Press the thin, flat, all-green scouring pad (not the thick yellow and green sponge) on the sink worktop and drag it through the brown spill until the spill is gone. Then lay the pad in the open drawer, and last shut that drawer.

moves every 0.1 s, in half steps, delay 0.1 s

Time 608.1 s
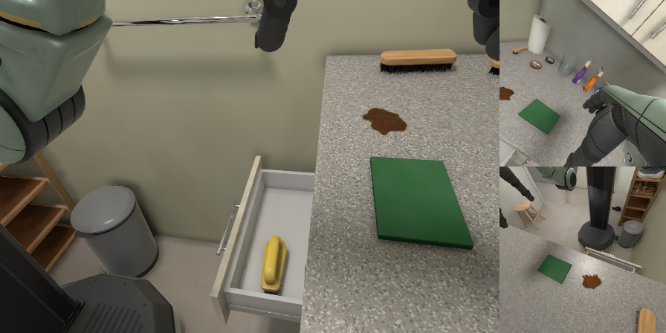C541 R515514302500600500598500479115t519487648i527625649m505626650r484626645e436528316

hold
R506510504498492498500t500503501i500496501m500496500r500496500
R515526513492478496500t500507501i500493501m500493500r500493500
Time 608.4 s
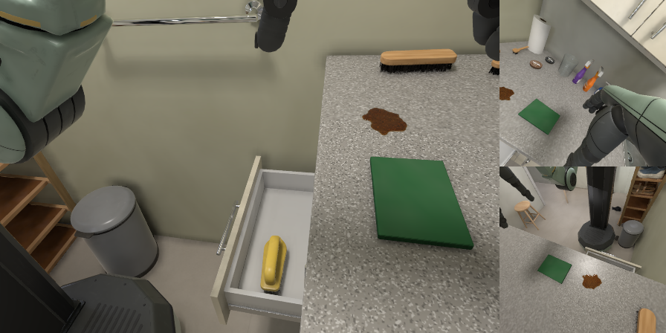C541 R515515303500600500598500479115t519487648i527625649m505626650r484626645e436528316

R521536519490468493500t500510501i500491500m500490500r500490500
R523540521490466493500t500511500i500491500m500490500r500490500
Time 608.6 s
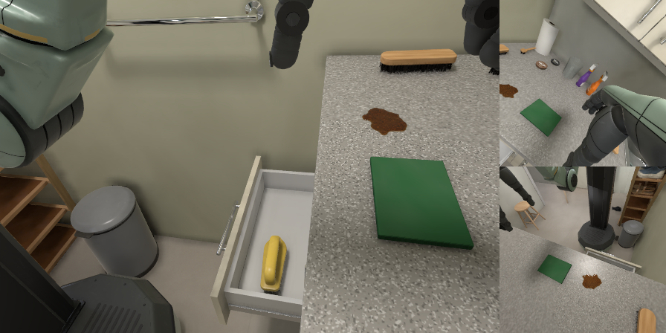C541 R517518304502600496599497490108t520493649i527619650m505620650r484621645e435529316

R523540519490466493500t500510500i500490500m500489500r500490500
R521540517490466491500t500510500i500490500m500489500r500490500
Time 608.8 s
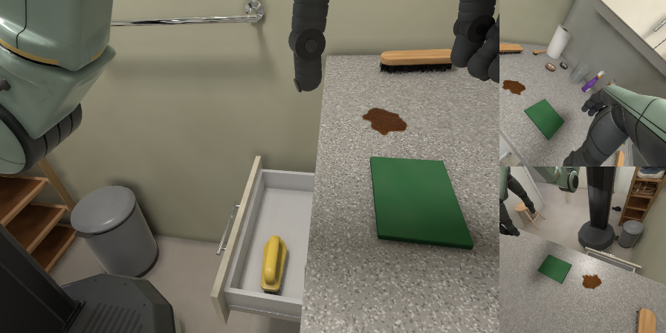C541 R520523306505600493600495504094t520500649i527613650m505614650r484614645e433532317

R521538517490466491500t500510500i500489500m500489500r500489500
R521538517490468493500t500511500i500490500m500489500r500489500
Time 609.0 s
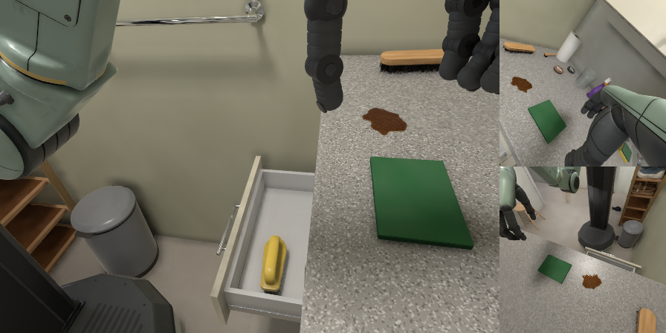C541 R522527308509599490598493517081t520506649i527606650m505606650r484607645e431534318

R523538519490468491500t500511500i500489500m500489500r500489500
R523540519490466491500t500510500i500495500m500495500r500495500
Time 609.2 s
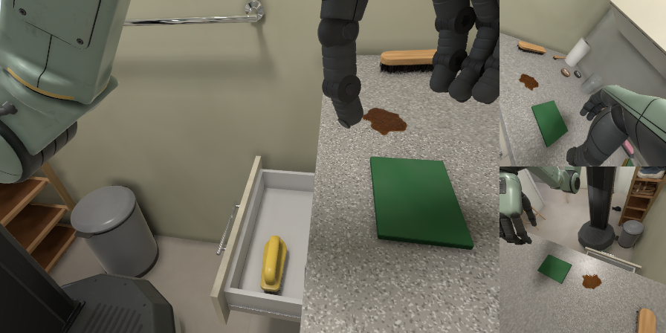C541 R525531310513598487595491530067t520512649i527599650m505599650r484600645e430535318

R521540517490466493500t500503500i500495500m500495500r500495500
R521538517490466493500t500502500i500497500m500496500r500496500
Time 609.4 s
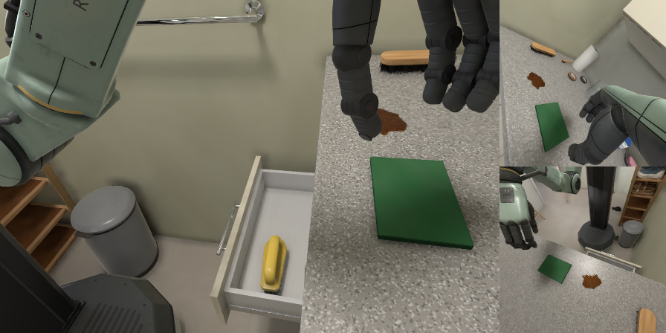C541 R528536312518597485590490543057t520519649i527595650m505595650r484596645e428537319

R521538517490466491500t500502500m500499500
R521538517492468492500t501516498i500491499m500496499
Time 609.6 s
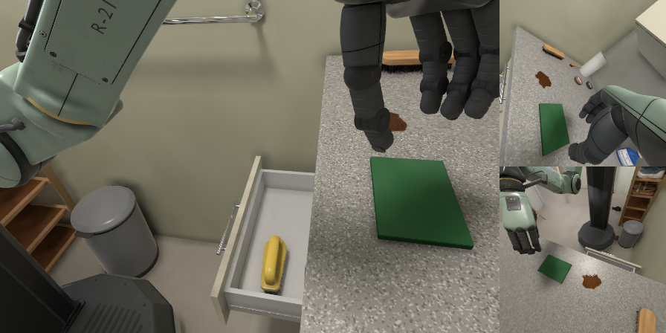C541 R530540314522596484583490555055t520519649i527593650m505592650r484593645e428537319

R521538517492468494500t500501500i500499500m500499500
R521538517490466493500
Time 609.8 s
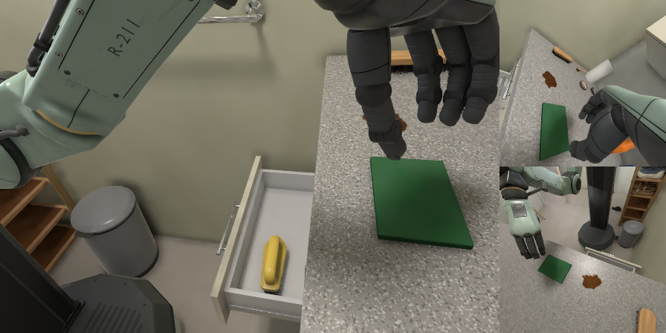C541 R533544316527595484575490565044t520527648i527588650m505591649r484592645e427538319

R521538517490466491500
R521538517490466491500
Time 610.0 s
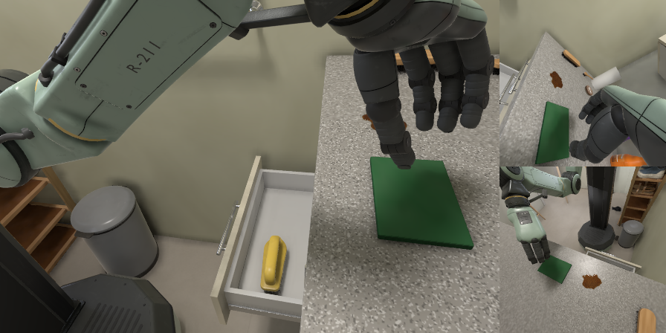C541 R536549318531594484565491575050t520522649i527591650m505591650r484592645e428537319

R521536515490468493500
R521534515490470493500
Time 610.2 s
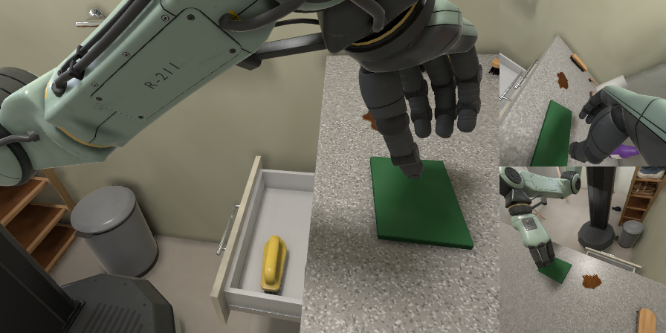C541 R538553320536592485555492583051t519521649i527591650m505591650r484592645e428537319

R513524511494480496500
R504510504498492498500
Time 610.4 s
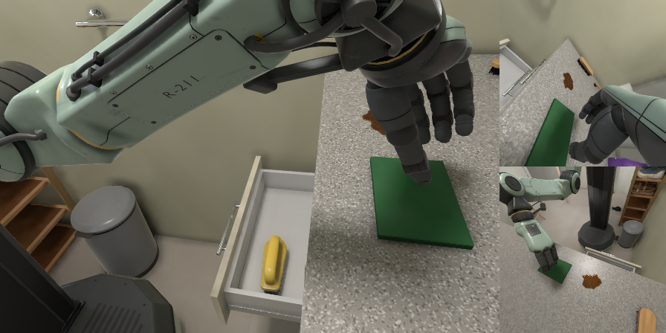C541 R541557322540591486545494589052t519520649i527591650m505591650r484592645e430535319

hold
hold
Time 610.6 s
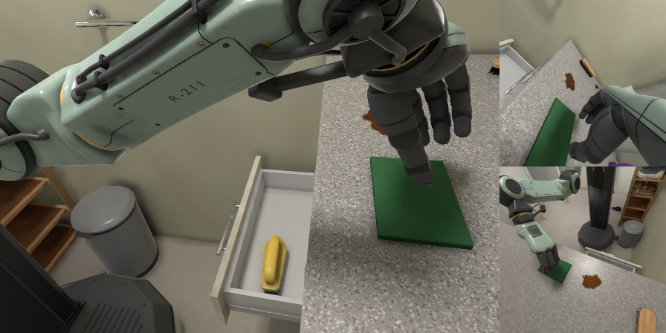C541 R541557322540590486544494590052t519520649i527591650m505591650r484592645e430535319

R500504500
R506522500
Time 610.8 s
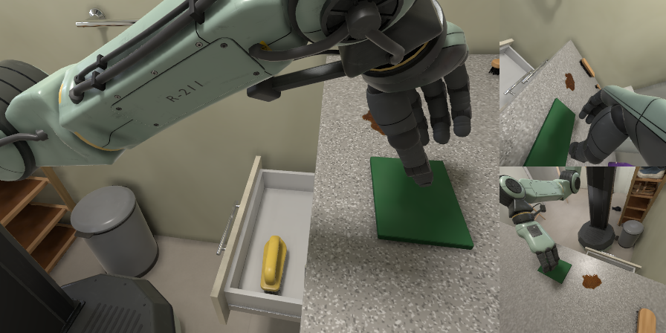C541 R541557322541590486544494590052t519520649i527591650m505591650r484592645e430535319

R510540501
R510548501
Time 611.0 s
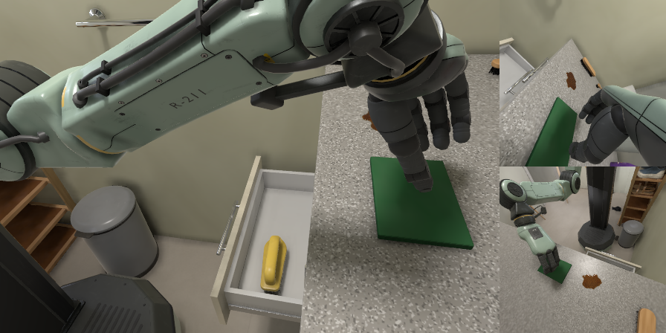C541 R542560322540590486544494590052t519520649i527591650m505591650r484592645e430535319

R508550500
R508546500
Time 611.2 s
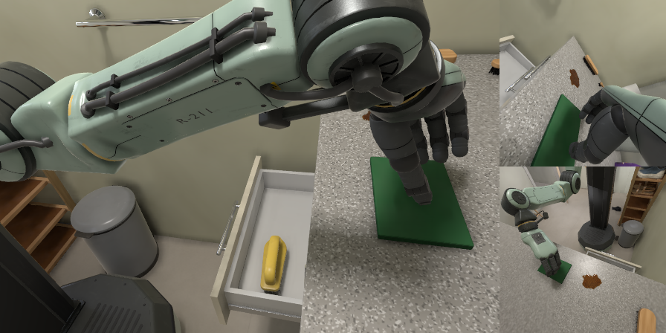C541 R543566322540591486544494590052t519520649i527591650m505591650r484592645e430535319

R508538500
R504522500
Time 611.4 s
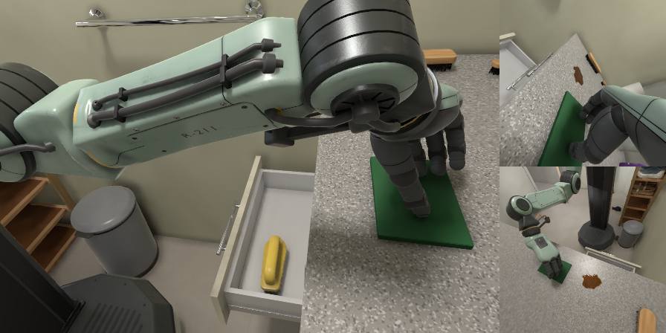C541 R544571322540591486544494590052t519520649i527591650m505591650r484592645e430536319

hold
hold
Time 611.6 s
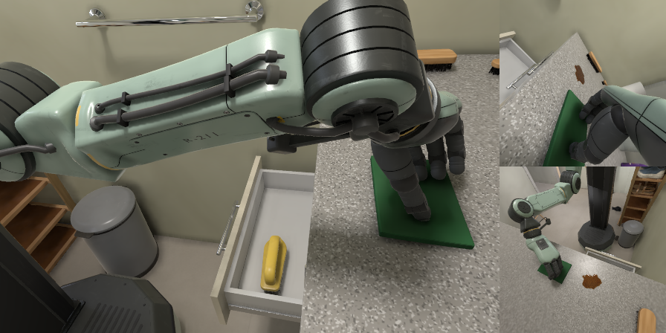C541 R544572322541590486544494590052t519520649i527591650m505591650r484592645e430536319

Rt501500500
R500506506t501499500i500502500m500502500r500501500
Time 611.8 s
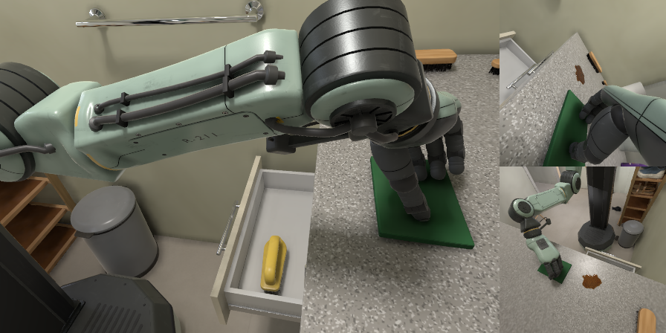C541 R544572322541590486544494590052t519520649i527591650m505591650r484592645e429536319

R498504530
R497502556i501503500
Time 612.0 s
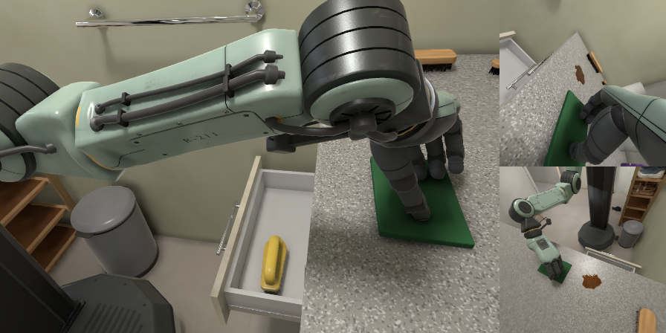C541 R544572323541590486544494590053t519519649i527591650m505592650r484593645e429536319

R496502574
R495502578t502500500i501504500r500501500
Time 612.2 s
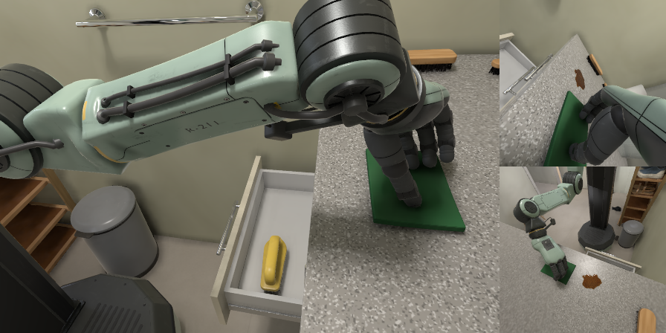C541 R544572330541590486544494590055t519519649i527592650m505593650r484593645e429537322

R499504578
R504504576
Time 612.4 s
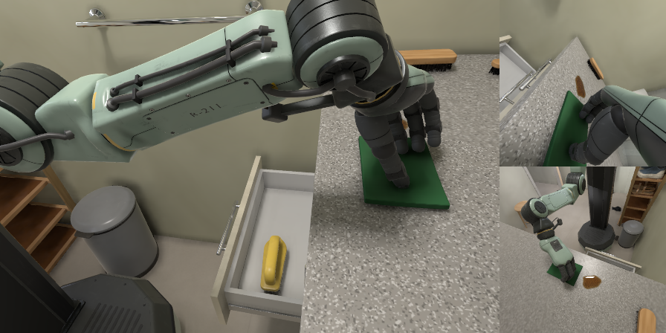C541 R543572338541590486544494590055t519518649i528593650m505593650r484593645e428539326

R510502577i500503500
R516504577i500504500m500501500r500501500
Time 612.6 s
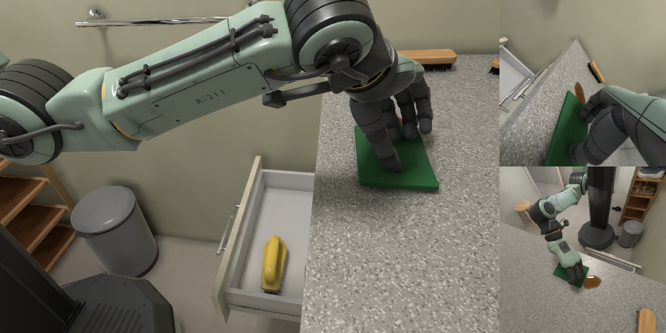C541 R544572347540590486544494590056t519518649i528593650m505593650r484594645e428539330

R517502579
R516502577t502500500
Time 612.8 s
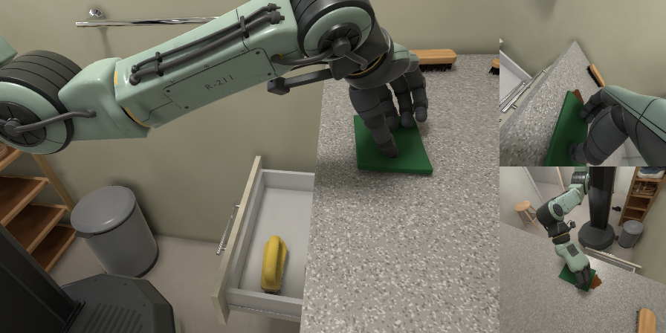C541 R546572355540590486544495590056t519518649i527594650m505594650r484594645e429538334

R516502577
R510502571
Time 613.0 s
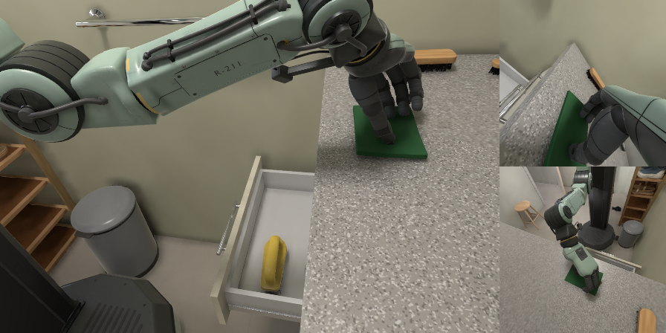C541 R548572363540590486544495590057t519518649i527594650m505594650r484594645e431536337

R482504539t502500500i500503501
R456502503
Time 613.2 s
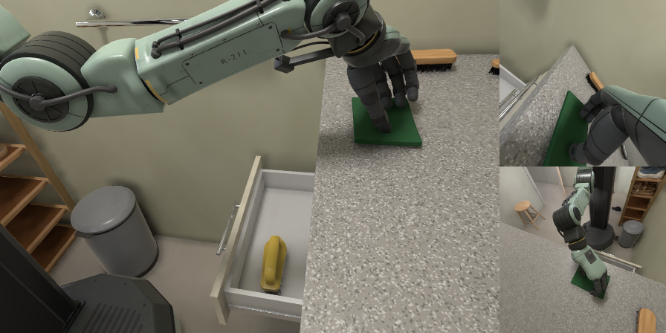C541 R548572370540590486544495590057t519518649i527595650m505594650r484595645e432535341

R439504478
R434504462t502498500m500501500r500501500
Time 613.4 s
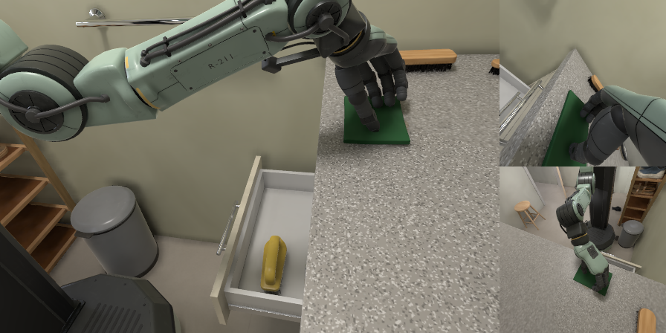C541 R543572370541590486544494590057t519520648i527597650m505594650r484595645e428539341

R434504456
R436504458t502496501
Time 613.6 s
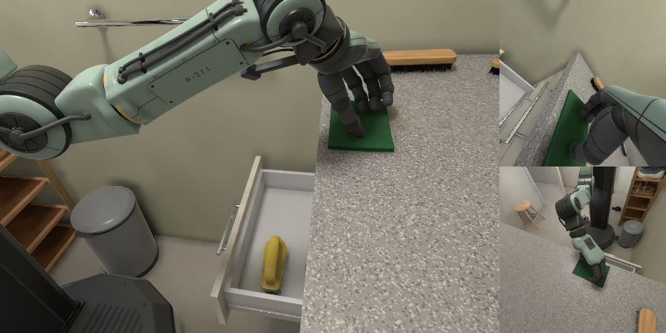C541 R535572365541590486544494590057t520520648i527597650m505595650r484595645e422544339

R442504463t502495501i500499500
R452504467
